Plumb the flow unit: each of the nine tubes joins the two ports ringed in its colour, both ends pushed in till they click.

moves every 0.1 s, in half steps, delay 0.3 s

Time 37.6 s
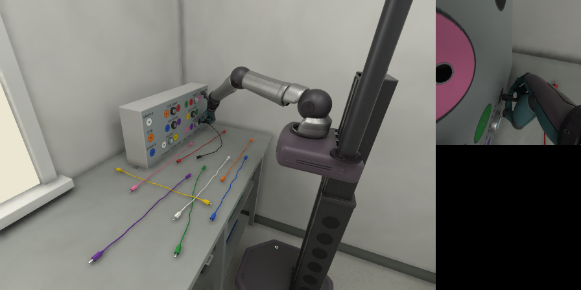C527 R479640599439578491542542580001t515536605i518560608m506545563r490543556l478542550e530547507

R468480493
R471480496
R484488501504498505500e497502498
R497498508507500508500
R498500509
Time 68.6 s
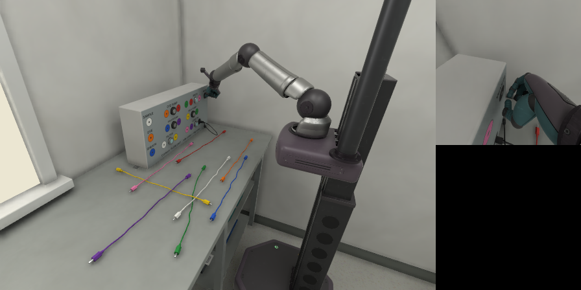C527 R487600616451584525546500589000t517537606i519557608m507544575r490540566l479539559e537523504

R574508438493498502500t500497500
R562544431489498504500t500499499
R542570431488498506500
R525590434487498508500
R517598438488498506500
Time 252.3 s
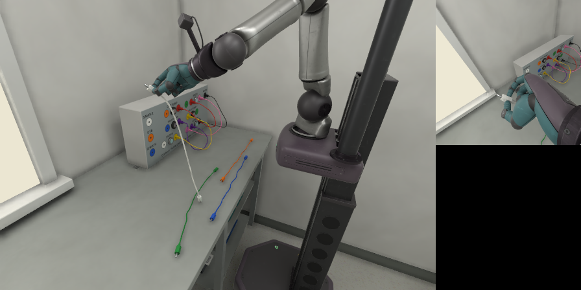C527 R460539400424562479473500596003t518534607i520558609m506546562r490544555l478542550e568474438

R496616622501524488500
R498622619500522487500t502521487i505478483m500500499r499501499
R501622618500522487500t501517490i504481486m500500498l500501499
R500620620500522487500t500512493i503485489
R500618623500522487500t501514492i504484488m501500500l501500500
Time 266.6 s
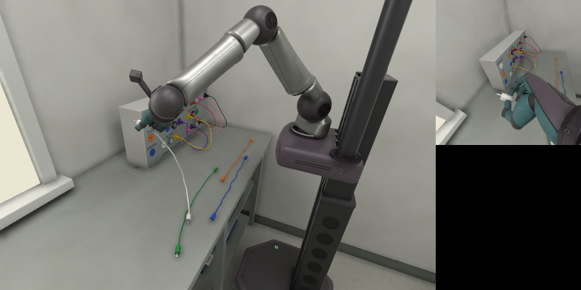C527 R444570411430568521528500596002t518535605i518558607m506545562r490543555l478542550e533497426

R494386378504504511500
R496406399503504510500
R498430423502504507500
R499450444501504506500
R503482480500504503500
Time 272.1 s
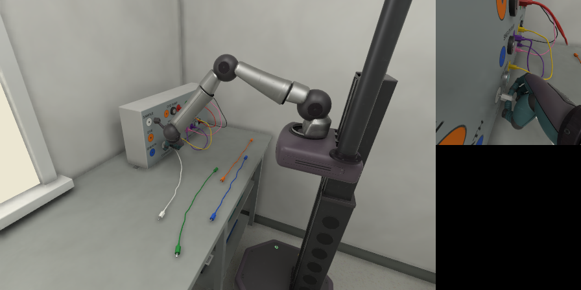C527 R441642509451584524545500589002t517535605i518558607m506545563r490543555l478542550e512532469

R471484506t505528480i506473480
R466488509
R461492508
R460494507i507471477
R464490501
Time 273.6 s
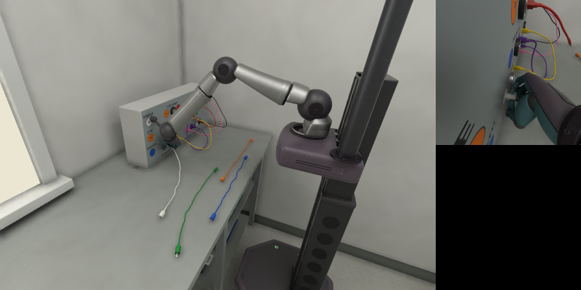C527 R438641510451584525546501589000t511540603i518562608m506545562r490543555l478542550e511534469

R501498498t508514493i505477487m500499503r500499502l501499503
R503498500t506500501i501492496m500497506r500499503
R504494498t505489503i500504499m500500507r500498506l500498505
R514474491t505488504i500506500m500500506r500499505l500499504
R530450480502496501500t503489503i499506500m500500505r500499505
R554420455504486505500t501495501i499504500m500500506r500500504l501500502
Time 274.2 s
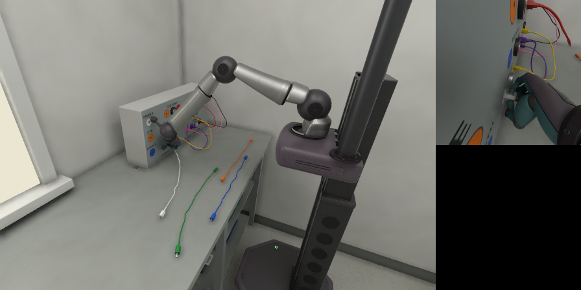C527 R438641510451584525545500589000t513538604i518561608m506544565r490542557l479541553e511533469

R569404432504472511500t500500499i500501500m500500504
R572414401506454519500i500499500m500500502r500500502l500500502
R567438380506438522500
R558464369503426522500r500499501
R549480364501420518500l501500501e532452481
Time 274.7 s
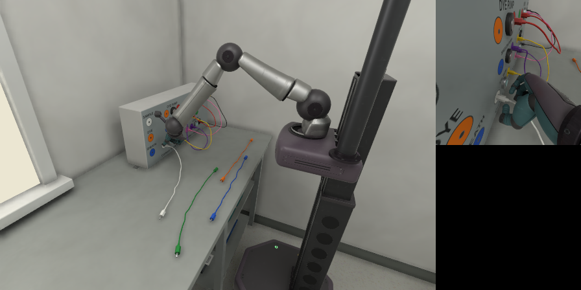C527 R444630503447582522539500592015t518526607i517568608m506544574r490541564l479540557e516519466

R536490365499418514500
R526496365497416510500
R517500368498416503500l500499500
R512504371500416497500
R506506375503416492500
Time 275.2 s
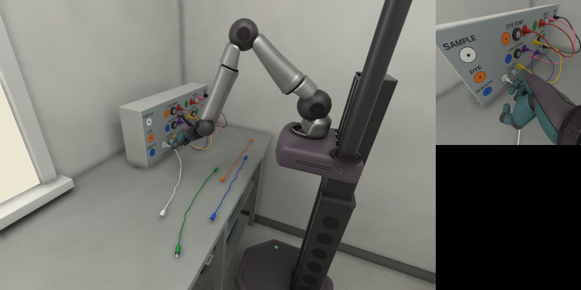C527 R455621476432573493489500599013t518527606i517567608m506543574r490540566l479540559e525503457

R503508380508416489500
R500508380515418486500
R499512382521420486500
R498526376526422485500
R498548373531428486500
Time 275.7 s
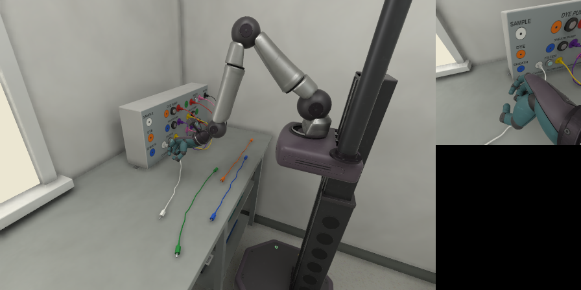C527 R458622447450575456435501576013t518527606i517567608m506543574r490540566l479539559e527502462

R494578378528440489500
R493600390523456492500
R492600417
R495582444506488499500
R498550473
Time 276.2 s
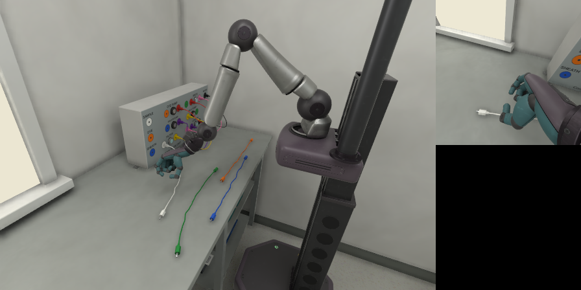C527 R459630421485587453405500531013t518527606i517567608m506543574r490540566l479539559e523505455

hold
R502504497
hold
hold
R502498501
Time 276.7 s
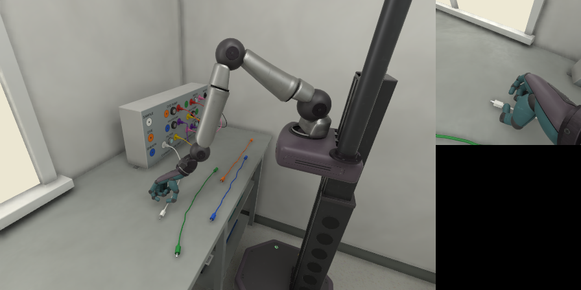C527 R457646409492590457402501520013t518527606i517567608m506543574r490540566l479539559e514518446

hold
hold
hold
R500498503
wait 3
R505514496500498500500
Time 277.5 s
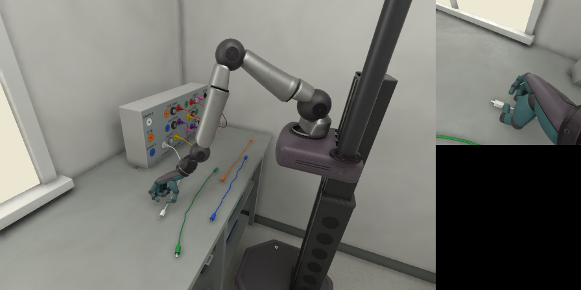C527 R457646409491590457402500520013t518527606i517567608m506543574r490540566l479539559e514518446

R507530490502496501500
R506546485502494501500
R504550481502494501500
R503548482
R502540484
R503524490
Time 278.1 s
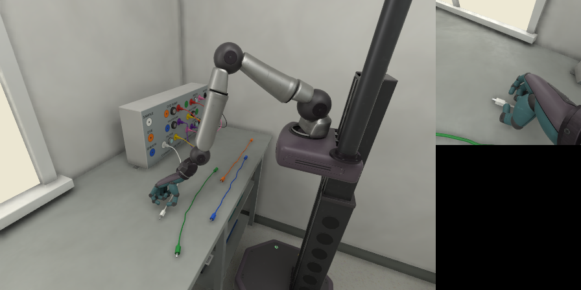C527 R458650408492590457402500518013t518527606i517567608m506543574r490540566l479539559e512522445

R502512494
R503504500
hold
Rt499500501
hold
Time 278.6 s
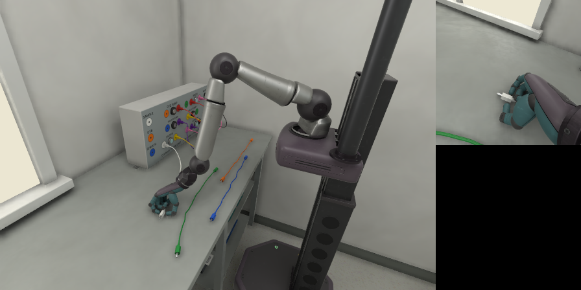C527 R458657405492590457401500516013t518528606i517567607m506543574r490540566l479539559e510529443

Rt500504501i501496501
hold
Ri500495500
Rt499503500i500495500
Ri500495500
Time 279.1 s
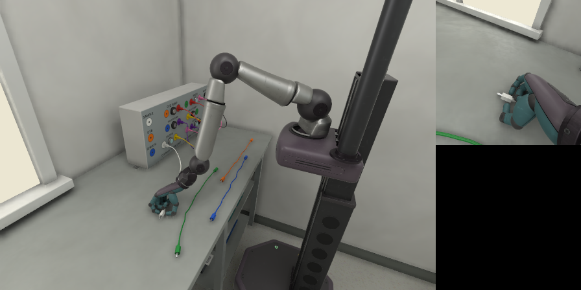C527 R457657405493590457401500516012t518528606i518566608m506543574r490540566l479539559e510529443

Rt499499500i500499500
Rt500509496i502491495m500500498r500501499l500501499
Rt502520489i504481487m500500497r500500497l501500498
Rt503527483i506476482m500500497l501500497
Ri505478485m500500497r500500497l501500497
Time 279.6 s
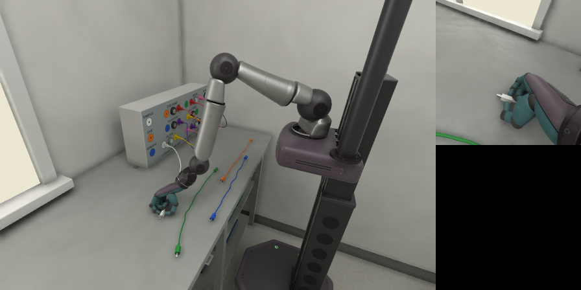C527 R457657404492590457401499517006t518531606i518560608m506543574r490540566l479539559e510529443

Rt503527483i505476484m500500497r500500497
Rm500500497r500500497l500500498
Ri506475483m500500497r500500497l500500498
Ri506475482m500500497r500500497l500501498
hold
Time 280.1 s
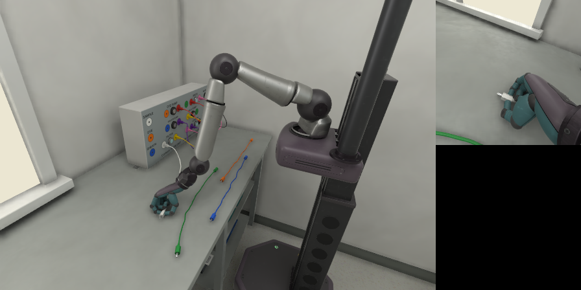C527 R458658404493590457401500516001t519535605i519558606m506543570r490540562l479539556e510529443

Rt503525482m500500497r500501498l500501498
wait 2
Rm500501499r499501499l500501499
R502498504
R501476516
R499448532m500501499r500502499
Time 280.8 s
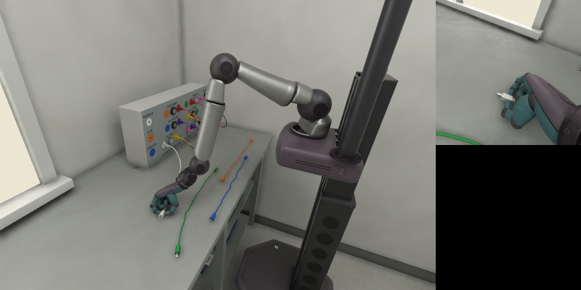C527 R457658404492590457401499516001t519536605i518559607m507544564r490541557l478541552e510529443

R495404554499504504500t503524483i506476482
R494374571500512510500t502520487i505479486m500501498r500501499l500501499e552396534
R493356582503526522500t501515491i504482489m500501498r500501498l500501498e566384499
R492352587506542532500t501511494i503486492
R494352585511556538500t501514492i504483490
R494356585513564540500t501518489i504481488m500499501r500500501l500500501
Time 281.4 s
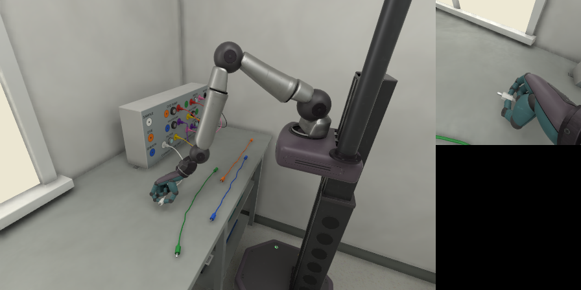C527 R456645412490590457402498519001t519536605i518559607m506545562r490543556l478542551e514518449

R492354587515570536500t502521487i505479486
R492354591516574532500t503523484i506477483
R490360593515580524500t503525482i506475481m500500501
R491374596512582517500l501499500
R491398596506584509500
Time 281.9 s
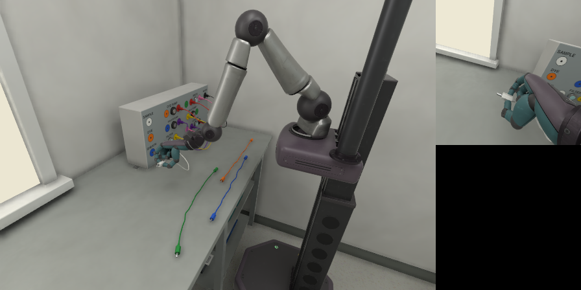C527 R453615430455585474419472552002t518535605i518558607m507545562r490543555l478543550e530497437

R490422597499584504500t503525483
R489448594489582502500
R490468593480580500500
R491484588472578501500t503523484i506476482
R490496587465576504500t502521487i505478485
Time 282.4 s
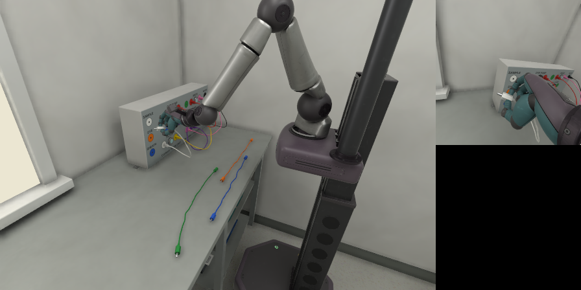C527 R450589452440579512464460584001t519536605i518558607m506545562r490543556l478542550e543488428

R486508585461572508500t502517490i504482488m500501499r499501499l500501499
R478522586459568512500t501513493i503485491
R463548580462556514500t502516491i504483489m500500499
R452574571470542513500t502519488i504480487m500499500l500500501
R450584553481524508500t503522485i505478484m500499501r500500501
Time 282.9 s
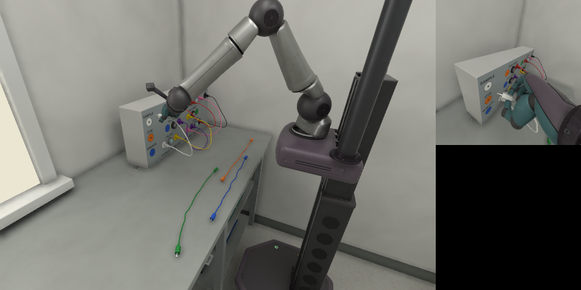C527 R447586471451583527517479596002t519535605i518558607m506545562r490543555l478542550e536492434

R458574536t503525483i506476482
R474546518t503526482i506476481
Rt503524484i506477483
Rt503520487i505480486m500501499r500500499l501500499
Rt502516490i504483489m500501498r500501498l500500498
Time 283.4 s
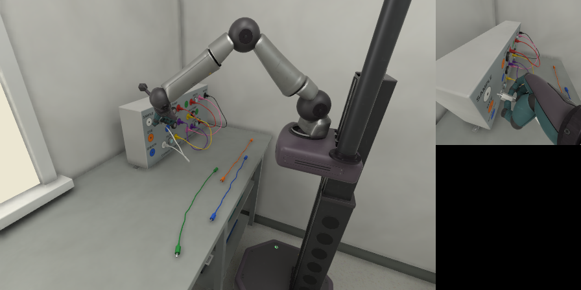C527 R438600484452584525545499589002t519535605i518558607m506545562r489544556l477543551e523505443

Rt501512493i503487492l500500499
Rt500511494i502488493r500500499
R500498503m500499501r500499500l501500501
R492498507
R487498510498500499500
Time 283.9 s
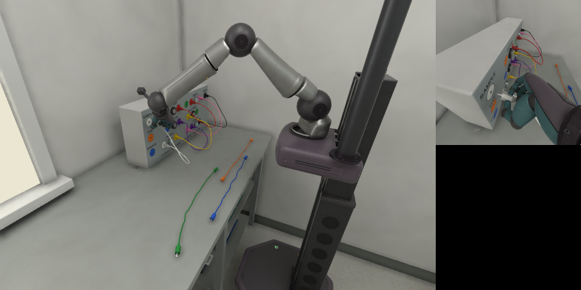C527 R436603485452584524545500589002t519535605i518558607m506546561r490544555l477543549e521507444

R484500511
R487500508
R490498507
R491498506
R494498505
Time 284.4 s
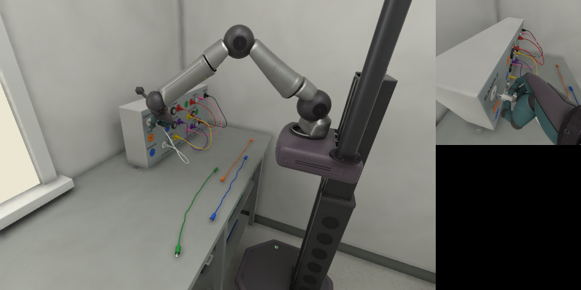C527 R434603486452585524545500589002t518534605i519558607m507545562r490543555l478543550e520509445

R495498504
R495494504t502513493i503487492m500500501r500500501l500499501
R495490504t502516491i503484490
R494486505t503519489i504482488
R491482506t504521487i505479486l501500500
